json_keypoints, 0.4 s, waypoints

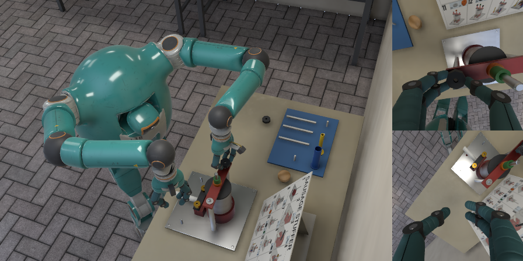R 546 -132 351, -1 0 -100, 26 96 0, 27, tips 0 -22 145, 12 22 147, -12 21 147. L 462 120 221, 0 0 -100, 29 -96 0, 25, tips 0 20 145, 12 -24 146, -12 -20 146. Base. Camera 1176 -390 1463, -55 32 -77, 60 79 -10
{"right": {"points": [547.6, -131.6, 471.1, 539.6, -154.2, 351.2, 552.0, -109.0, 351.0], "thumb": [0.0, -22.4, 145.3], "index": [11.5, 21.7, 146.9], "middle": [-11.5, 21.5, 147.0]}, "left": {"points": [462.0, 119.7, 340.9, 468.5, 98.5, 220.8, 455.5, 141.5, 220.9], "thumb": [0.0, 19.8, 145.0], "index": [11.5, -24.2, 146.1], "middle": [-11.5, -20.3, 146.2]}, "base": [0.0, 0.0, 0.000]}

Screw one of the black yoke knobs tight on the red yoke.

{"right": {"points": [547.0, -132.2, 471.9, 538.9, -155.2, 352.0, 551.4, -108.9, 351.9], "thumb": [0.0, -22.7, 145.4], "index": [11.5, 21.4, 147.0], "middle": [-11.5, 22.1, 147.3]}, "left": {"points": [461.7, 119.7, 341.7, 459.1, 105.4, 221.6, 464.7, 134.7, 221.7], "thumb": [0.0, 7.0, 140.6], "index": [11.5, -14.2, 143.9], "middle": [-11.5, -9.5, 143.1]}, "base": [0.2, 0.3, 0.000]}
